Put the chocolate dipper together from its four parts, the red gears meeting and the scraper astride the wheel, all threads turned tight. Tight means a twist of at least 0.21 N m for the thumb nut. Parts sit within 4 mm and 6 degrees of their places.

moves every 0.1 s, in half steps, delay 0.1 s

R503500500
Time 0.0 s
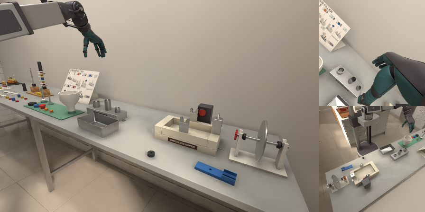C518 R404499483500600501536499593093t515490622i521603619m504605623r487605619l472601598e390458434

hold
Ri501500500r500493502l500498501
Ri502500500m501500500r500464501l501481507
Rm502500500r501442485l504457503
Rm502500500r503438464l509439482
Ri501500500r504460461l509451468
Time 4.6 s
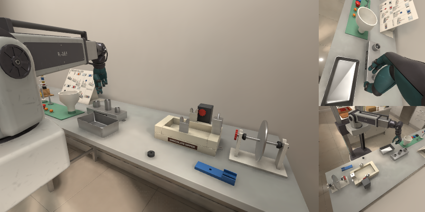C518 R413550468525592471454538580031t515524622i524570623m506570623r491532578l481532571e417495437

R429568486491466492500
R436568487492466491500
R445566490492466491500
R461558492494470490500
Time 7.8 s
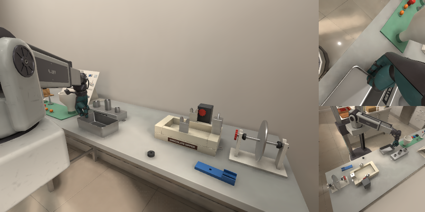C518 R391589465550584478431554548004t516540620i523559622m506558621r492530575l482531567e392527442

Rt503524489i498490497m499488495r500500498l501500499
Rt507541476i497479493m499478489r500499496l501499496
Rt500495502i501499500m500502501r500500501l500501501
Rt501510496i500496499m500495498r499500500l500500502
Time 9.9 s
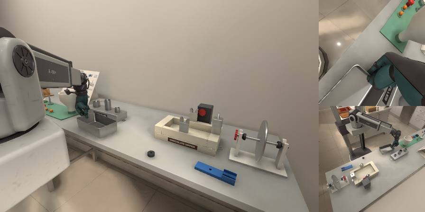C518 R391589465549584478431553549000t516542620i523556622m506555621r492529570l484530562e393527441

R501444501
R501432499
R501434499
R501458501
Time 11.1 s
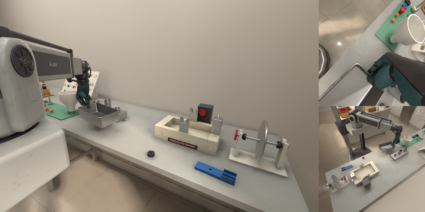C518 R398572464550584480429553547000t516542620i523557622m506555621r492529570l484530562e399512439

R607472485
R609472484499496496500
R607472485500496494500
R607470485500496494500
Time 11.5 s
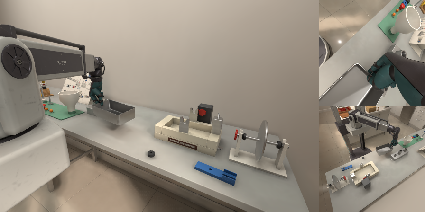C518 R420566461551584483428553545000t516542620i523557622m506555621r492529570l484530562e417508435

R610470486
R610470486500496497500
R610470486502496496500
R607468485
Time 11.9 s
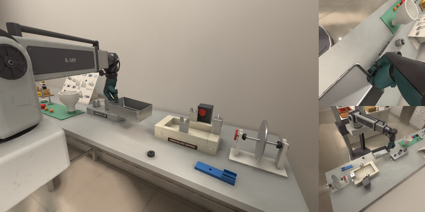C518 R443560458552584486427553544000t516542620i523557622m506555621r492529570l484530562e435503432

R606468484500498494500
R606464484500496494500
R605462482
R605460482499498496500
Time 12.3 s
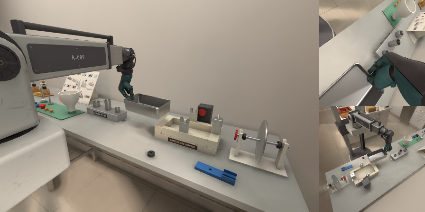C518 R465553455554584488427553543000t516542620i523557622m506555621r492529570l484530562e453498428

R603456481499498496500
R603456478499498496500
R602460477
R605472474496498498500
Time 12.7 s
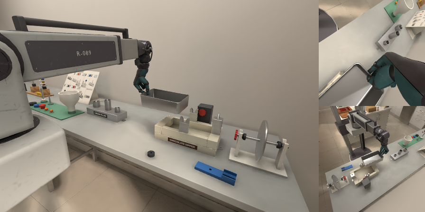C518 R487545451554583490427553542000t516542620i523557622m506555621r492529570l484530562e471490425

R604488472493498501500
R598510475493498501500
R581528480492498499500
R555538486494498500500
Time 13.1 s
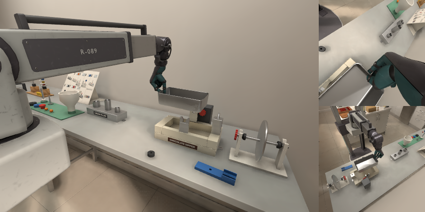C518 R507542445553584489425553540000t516542620i523557622m506555621r492529570l484530562e491488423

R529538493496498498500
R510522499
R503508500
hold
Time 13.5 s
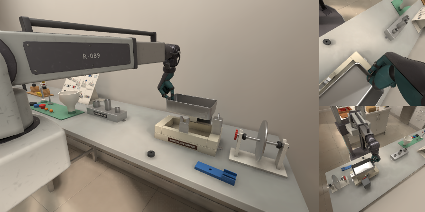C518 R517550443552584487424553538000t517542620i523557622m506555621r492529570l484530562e498494423

hold
hold
R499498501497500497500
R499512501495498497500
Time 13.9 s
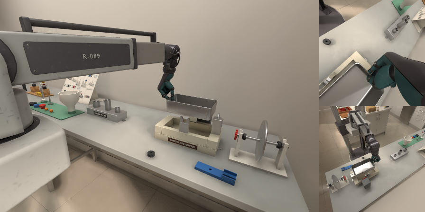C518 R517550443553584487424553538000t517542620i523557622m506555621r492529570l484530562e498494423

R499536501493494498500
R499556501492492499500
R497568500490492501500
R499570501
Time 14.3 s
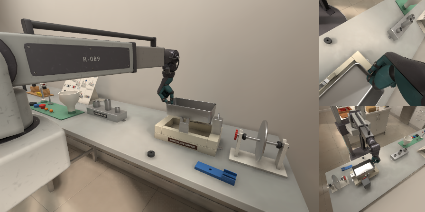C518 R517557443553583485423555533000t517542620i523557622m506555621r492529570l484530562e498500425

R499570501
R499560501
R499546501
R500528500
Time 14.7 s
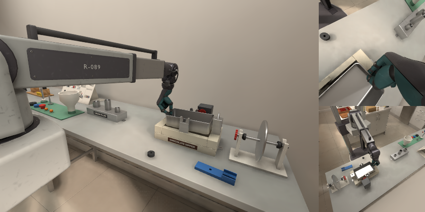C518 R516572443553583484422555530000t517542620i523557622m506555621r492529570l484530562e498513426

R500512500
hold
hold
hold
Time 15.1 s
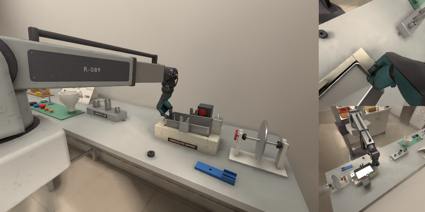C518 R516576443553584484422555530000t517542620i523557622m506555621r492529570l484530562e498516426

hold
R501502499502500506500
R503506497508500515500
R503508497505502512500
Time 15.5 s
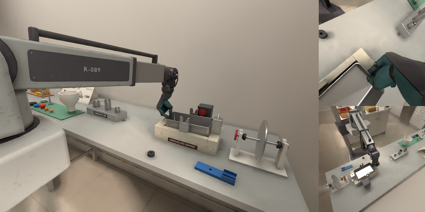C518 R516576443551585485421553531000t517542620i523557622m506555621r492529570l484530562e499516425

R500508500
R499504501499500499500
hold
hold
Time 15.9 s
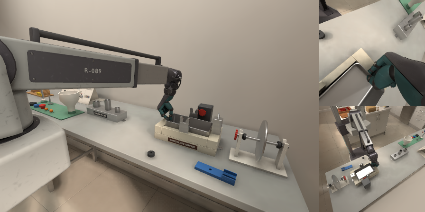C518 R516578443546588487418547532000t516542620i523557622m506555621r492529570l484530562e502518424

hold
hold
R500500500
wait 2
R499498501
hold
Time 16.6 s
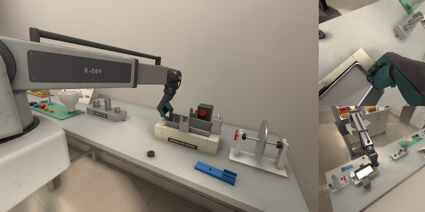C518 R516578443546588487418548532000t516542620i523557622m506555621r492529570l484530562e502518424

R500500500501500501500t504532479i497483493m499485491r500500498l500500502
Rt501512494i499494498m500495497r500500499l500500501
R500496500t500499500i501500500m500501500r499500500l501500500
Ri502501500r499500500l501500500
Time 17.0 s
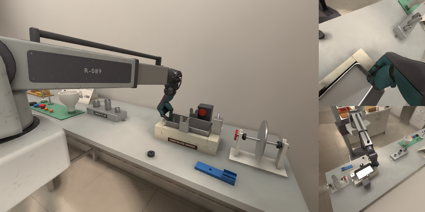C518 R516578443545588488418546533000t516542620i521557622m506555621r492529570l483529562e502518424

R501496501i501501500m500501500r500500499
R503494500t500500499i500501500r500500499
R501492499t500498500i500502501m500502500
R500490500t500491500i501507501m500507500r500501502l500501502
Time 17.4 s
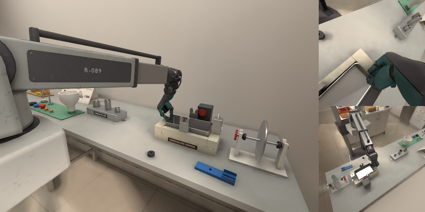C518 R516577443545588488418547532004t516540621i522560622m506558622r492529570l483529562e502517424

R501488501t499490501i501508501m500510501r500501503l499501504
R501482501t499493501i501505500m500507501r499502505l500501504
R501480501i501501500m500502501r500501503l499502505
R500486500i500498499r500501503l500502504
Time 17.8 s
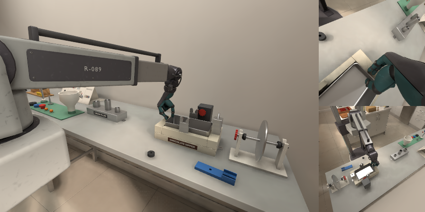C518 R516574443546588488418547532021t516531621i523567623m506566623r492530575l483530565e502515424

Ri500498500r500501503l500502504
hold
R501500501l500501502
R503496500t500498500i500502500m500502500
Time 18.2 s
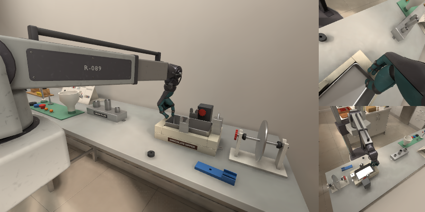C518 R516573443546588488418547532020t515530622i524565623m506565623r492531578l482532569e502514424

R509470495t500494500i500506500m500505500l500500501
R519444488t500492500i500507500m500507500
R544436472
R568442456
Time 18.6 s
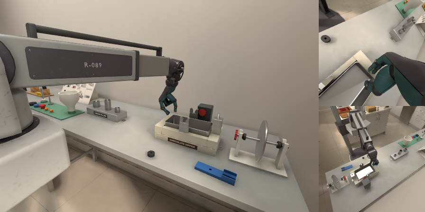C518 R519565441545588488418547532031t515524622i524571623m506571623r491532578l482532570e504508423

R584452444506500500500
R590464439514498501500
R593474436524498503500
R596480434531498505500
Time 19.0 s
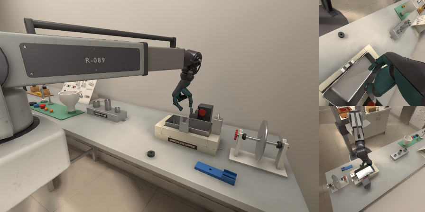C518 R537556429545589495417543535035t515522622i524572623m506573623r491532578l482532570e518500411

R596482434535498504500
R595484435535498504500
R595484435534498502500
R596484437534496502500
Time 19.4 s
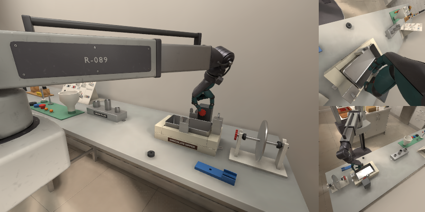C518 R554552417541590515415532542035t515522622i524572623m506573623r491532578l482532570e537498389

R596484437534496502500
R596484437534498502500
R596484437535498501500
R593486436534498499500
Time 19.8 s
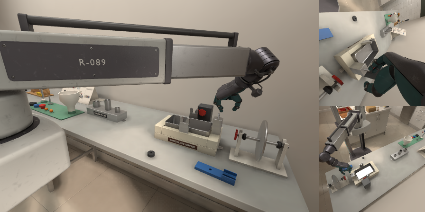C518 R575548404539584538414518547035t515522622i524572623m506573623r491532578l482532570e557500367

R592488438533498501500
R592490441531498499500
R581492447528498499500
R565496459523500499500
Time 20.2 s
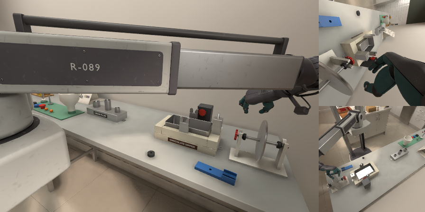C518 R597545390537570561412505548035t515522622i524572623m506573623r492532578l482532570e577505347

R541506474514500498500
R522516486507500499500
R507514496503500500500
hold
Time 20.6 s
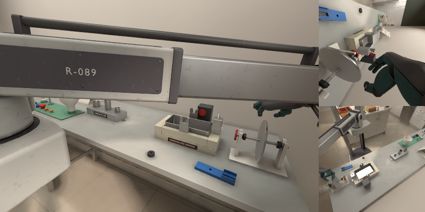C518 R605546385537564567412500548035t515522622i524572623m506573623r492532578l482532570e587510338

hold
R498498504
hold
hold
R498500504
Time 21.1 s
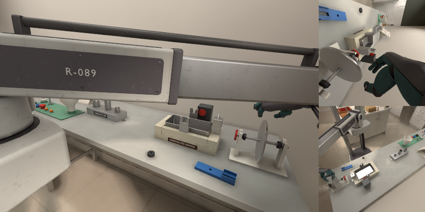C518 R605546385537564567412500548035t515522622i524572623m506573623r491532578l482532570e587511337

hold
R498498504
hold
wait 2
R499514501t500504500i500495500m500496500
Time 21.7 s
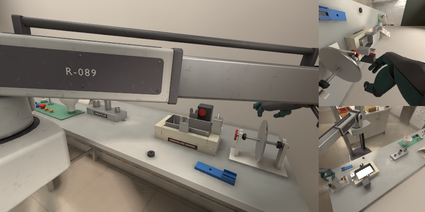C518 R605546385537564567412500548035t515522622i524572623m506573623r491532578l482532570e587510338

R499528501t500507500i500493500m500493500
R500534500t500510500i500493500m500495500
R500534500t500504501i500494500m500495500
R499532501t500503500m500495500
